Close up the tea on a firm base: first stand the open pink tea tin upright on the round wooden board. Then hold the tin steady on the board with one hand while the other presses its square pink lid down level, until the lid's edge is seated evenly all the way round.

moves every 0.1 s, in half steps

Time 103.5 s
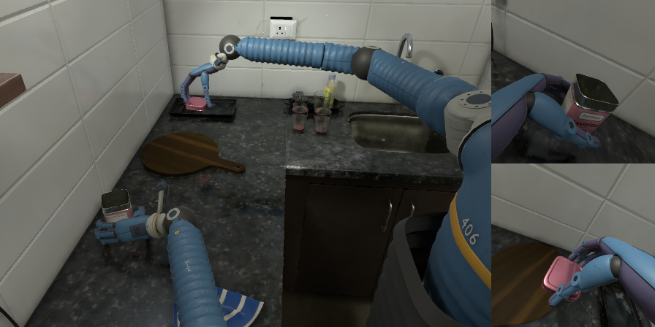C535 R451648566485594469406496533082t515490643i523586642m506587642r489586637e602605550 L408682442448542574582500557102t515517641i523400642m506400642r490399637e501659302

hold
L501496498
hold
hold
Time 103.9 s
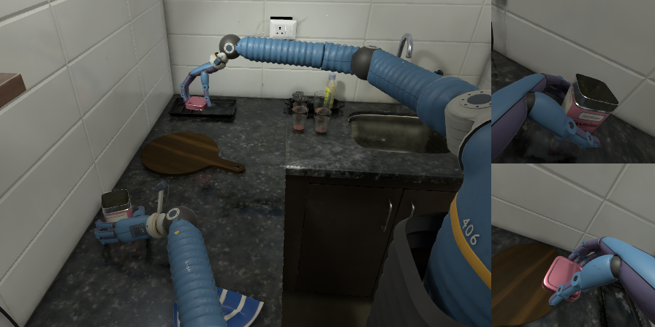C535 R451648566485594468406496534082t515490643i523586642m506587642r489586637e602605550 L408682442448542574582500558102t515517641i523400642m506400642r490399637e501659302

hold
Lt500497500i500504500m500504500r500504500
R503494497 Lt500496500i500505500m500505500r500505500
Lt500496500i500505500m500505500r500505500
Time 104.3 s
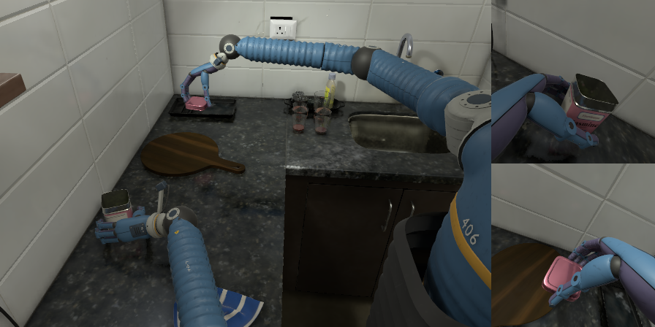C535 R451648566485594468406496534082t515490643i523586642m506587642r489586637e602605550 L408682442448542574582500558095t515514642i523404642m506404642r490403637e501659302

Lt499497502i500505500m500505500r500505500
Lt500497500i500505500m500505500r500505500
Lt500498500i500505500m500505500r500505500
Lt500498499i500505500m500505500r500505500
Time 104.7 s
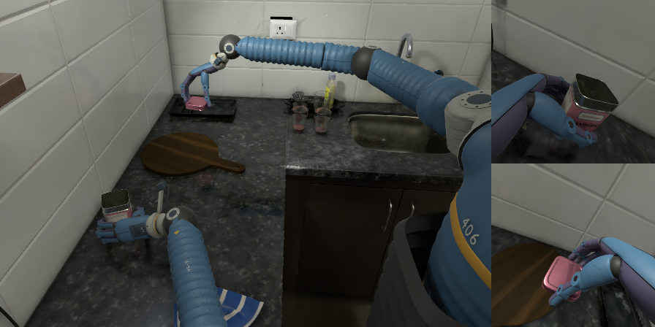C535 R451648566485594468406496534082t515490643i523586642m506587642r489586637e602605550 L408682442448542574582500558086t515511642i523410642m506409642r490409637e501659302

Lt500497499i500505500m500505500r500505500
Lt500495498i500505500m501500500r499500500
Lt500493499i500505500m500499500r500499500
Lt500494503i500502500m500502500r500501500
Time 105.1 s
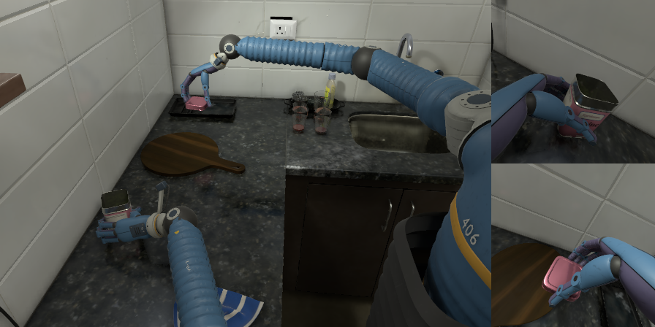C535 R451648566485594468406496534082t515490643i523586642m506587642r489586637e602605550 L408682442448542574582500558086t515512640i523412642m506409642r489409637e501659302

Lt500488504i500508499m500506499r500502500
Lt501481505i499512499m500508499
Lt501480505i499512499m500508499r500503500
hold
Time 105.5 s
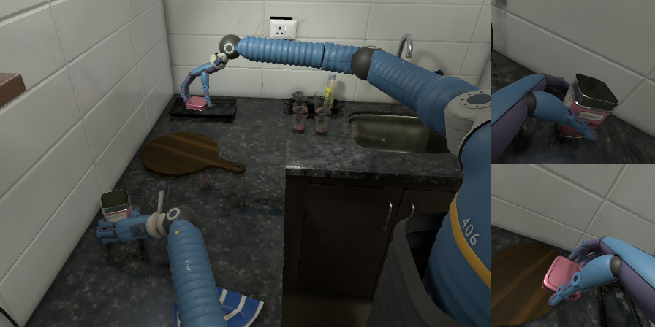C535 R451648566485594468406496534082t515490643i523586642m506587642r489586637e602605550 L408682442448542574582500558081t515507643i523412642m506410642r489409638e501659302

hold
L502478501
L504456507500502500500
L509434516500506500500e485470514
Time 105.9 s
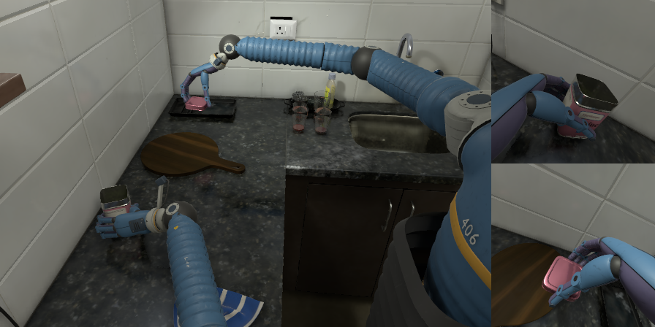C535 R451648566485594468406496534082t515490643i523586642m506587642r489586637e602605550 L408677444448542575582500557080t515506644i523412642m506410642r489409638e500658303

L514426527500508500500e483464519
L523438554500514500500e486468537
L532464578500522500500e492478554
L536484592500524500500e499484565
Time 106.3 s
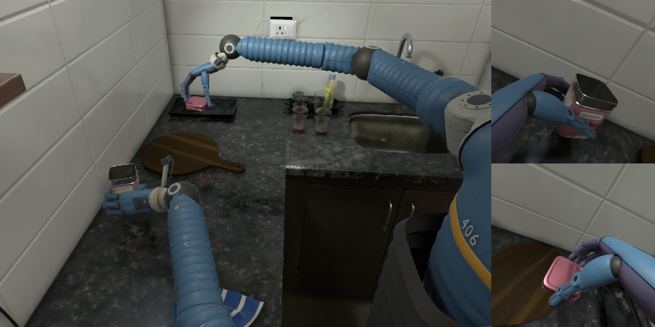C535 R451648566485594468406496534082t515490643i523586642m506587642r489586637e603605550 L413667457458543580589500547080t515506644i523412642m506410642r489409638e497651308

L539490595500524500500e502484568
L539494595500526500500e504484572
L539492593502526499500e502478572
L539490595502526501500e494452574
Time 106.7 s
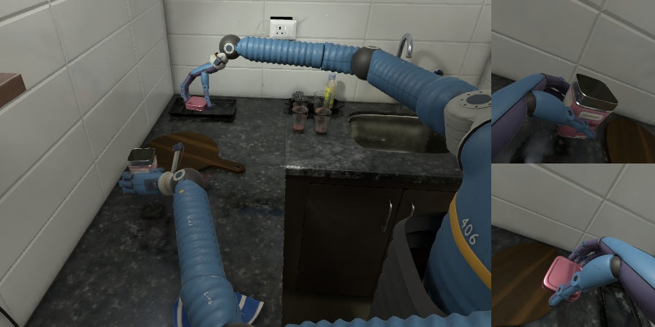C535 R451648566485594468406496534082t515490643i523586642m506587642r489586637e602605550 L422667478473542587595500530080t515506644i523412642m506410642r489409638e497648320

L539492595501524502500e497448580
L537492596500524500500e507460585
L537494596500526500500e517472589
L537492596500526500500e520470594
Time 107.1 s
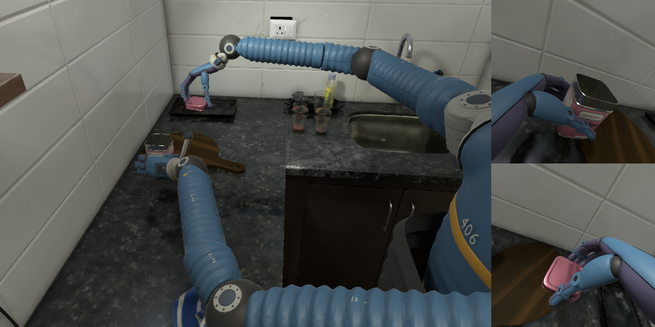C535 R451648566485594468406496534082t515490643i523586642m506587642r489586637e602605550 L430667500489542590599500512080t515506644i523412642m506410642r489409638e497639335

L537492594500524500500e526468599
L536494590500522500500e533472601
L533502580500520500500e538480599
L526514561500514500500
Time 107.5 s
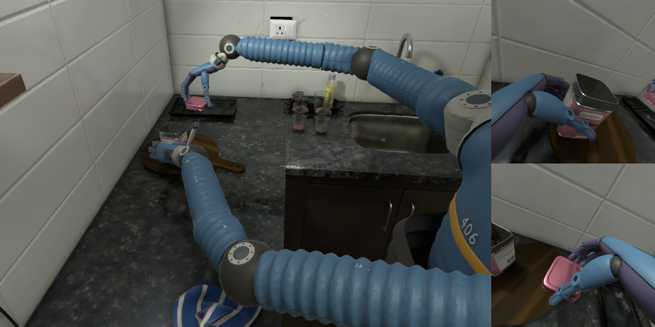C535 R451648566485594468406496534082t515490643i523586642m506587642r489586637e602605550 L437668519504542590600500496080t515506644i523412642m506410642r489409638e502633352

L518526541501510502500
L513534523
R501494496 L509532516500502500500
L508520508
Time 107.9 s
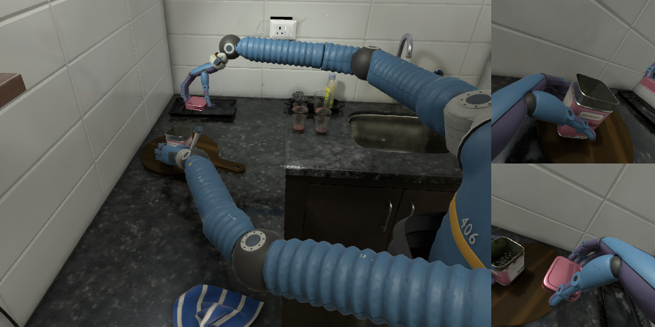C535 R451648566485594468406496534082t515490643i523586642m506587642r489586637e602605550 L439676525507543590600500492080t515506644i523412642m506410642r489409638e507635361

hold
hold
hold
hold
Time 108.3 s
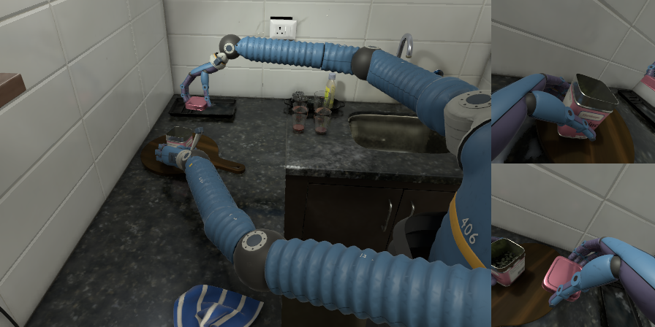C535 R451648566485594468406496534082t515490643i523586642m506587642r489586637e602605550 L439676525507543590600500492080t515506644i523412642m506410642r489409638e508636362

hold
hold
hold
L503500495502500501500
L505508495504500501500
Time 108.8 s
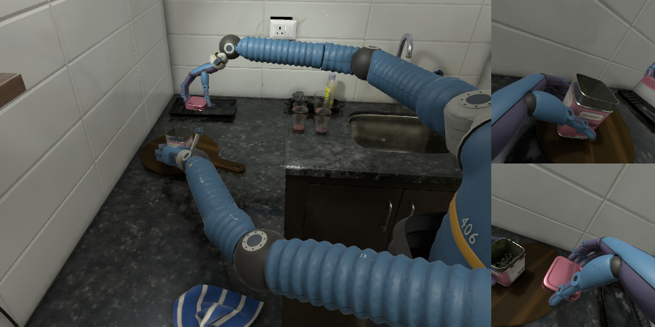C535 R451648566485594468406496534082t515490643i523586642m506587642r489586637e602605550 L439676525507542590600500492080t515506644i523412642m506410642r489409638e508637362

L505510495504500501500
L505504495
hold
hold
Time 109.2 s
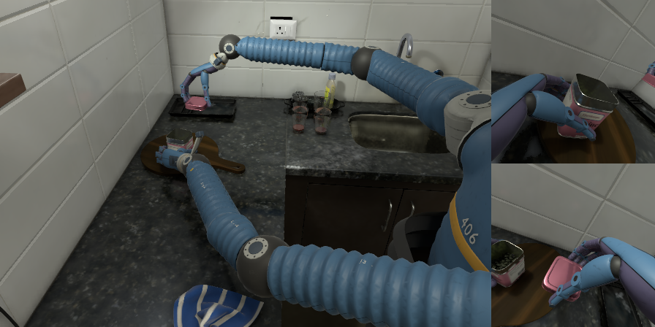C535 R451648566485594468406496534082t515490643i523586642m506587642r489586637e602605550 L439678524507541591600501492080t515506644i523412642m506410642r489409638e509640362

hold
hold
L503498497
hold
hold
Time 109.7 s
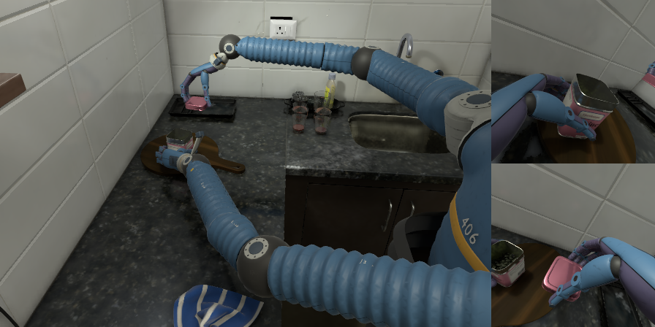C535 R451648566485594468406496534082t515490643i523586642m506587642r489586637e602605550 L439678524507541591600501492080t515506644i523412642m506410642r489409638e509640362

hold
L503498497
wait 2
R497496482
R492498463500502500500
R483500438500504500500
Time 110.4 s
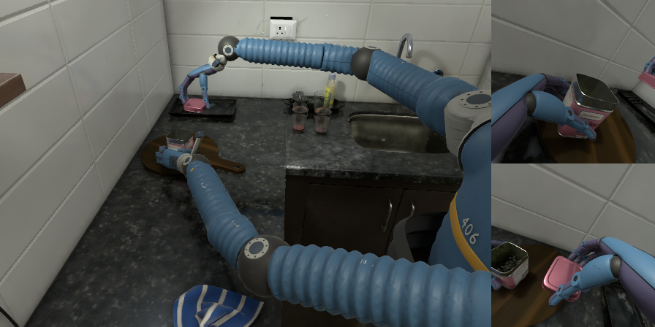C535 R450649561484594469406496535082t515490643i523586642m506587642r489586637e602605550 L439678524507541591600501492080t515506644i523412642m506410642r489409638e510640362

R476500422500506500500
R472500408499506498500
R472502406499506498500e471502494
R473502410500504500500e467504493
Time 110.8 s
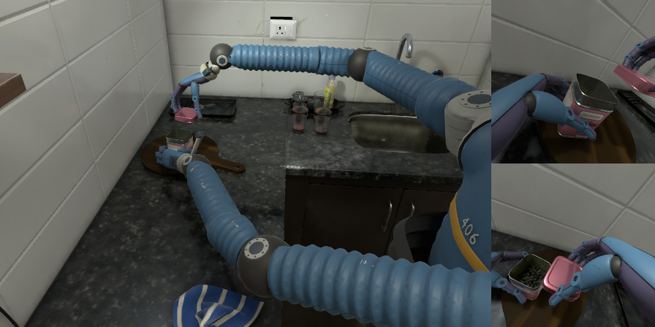C535 R444650543484594469408497539082t515490643i523586642m506587642r489586637e598606550 L439678524507541591600501492080t515506644i523412642m506410642r489409638e510640362

R477504417500504500500
R483508432
R485512446
R488512458
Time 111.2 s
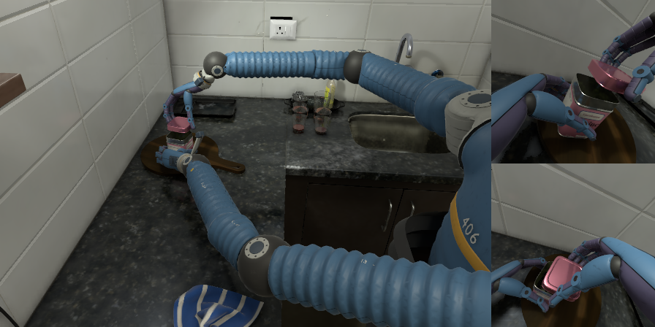C535 R440653530483594469409497540082t515490643i523586642m506587642r489586637e594608548 L439678524507541591600501492080t515506644i523412642m506410642r489409638e510640362

R490512465
R496506478
R499500490500502500500
hold
